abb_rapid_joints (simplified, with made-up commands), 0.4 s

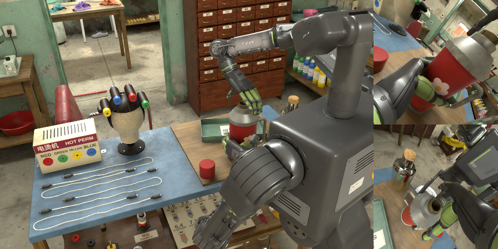R joints 114 14 -129 62 -35 108 30, 471 -152 250, -1 0 -100, -99 -11 1, 96, tips 15 -26 115, 21 118 117, 4 118 118, -12 119 114, -29 116 94. L joints 23 7 -68 95 -47 -48 154, 471 -152 98, 47 -86 -21, -88 -47 -2, 96, tips 19 12 123, 22 -110 123, 5 -102 126, -12 -103 122, -28 -104 102. Torso joints 437. Base. Camera -324 632 859, 71 -47 -53, -58 -81 -5
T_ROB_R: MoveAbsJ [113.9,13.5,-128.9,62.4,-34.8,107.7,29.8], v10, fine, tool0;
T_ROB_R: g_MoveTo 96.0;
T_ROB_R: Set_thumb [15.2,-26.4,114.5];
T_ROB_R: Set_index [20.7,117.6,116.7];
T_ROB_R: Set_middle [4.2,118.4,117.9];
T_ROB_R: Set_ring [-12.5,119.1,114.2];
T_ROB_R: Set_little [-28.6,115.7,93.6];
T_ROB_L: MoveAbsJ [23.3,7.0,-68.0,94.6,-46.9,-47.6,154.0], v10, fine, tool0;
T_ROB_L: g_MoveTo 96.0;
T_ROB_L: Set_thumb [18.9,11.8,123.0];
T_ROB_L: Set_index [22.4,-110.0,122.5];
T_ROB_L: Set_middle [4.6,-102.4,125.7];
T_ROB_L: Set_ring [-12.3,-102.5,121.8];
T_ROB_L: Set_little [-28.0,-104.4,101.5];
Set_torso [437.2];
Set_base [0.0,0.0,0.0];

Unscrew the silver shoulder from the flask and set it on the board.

T_ROB_R: MoveAbsJ [111.3,23.8,-125.6,67.4,-28.4,93.4,59.7], v150, fine, tool0;
T_ROB_R: Set_thumb [14.8,-24.1,116.3];
T_ROB_R: Set_index [20.6,117.9,117.3];
T_ROB_R: Set_middle [4.2,118.2,118.3];
T_ROB_R: Set_ring [-12.5,119.1,114.3];
T_ROB_R: Set_little [-28.5,115.6,93.8];
T_ROB_L: MoveAbsJ [23.3,6.9,-67.9,94.5,-46.2,-47.6,154.1], v10, fine, tool0;
T_ROB_L: g_MoveTo 86.8;
T_ROB_L: Set_thumb [20.0,-41.0,124.0];
T_ROB_L: Set_index [20.4,-77.5,129.3];
T_ROB_L: Set_middle [2.9,-85.7,126.4];
T_ROB_L: Set_ring [-11.3,-93.5,123.8];
T_ROB_L: Set_little [-28.1,-104.3,101.6];
Set_base [0.1,0.0,0.0];
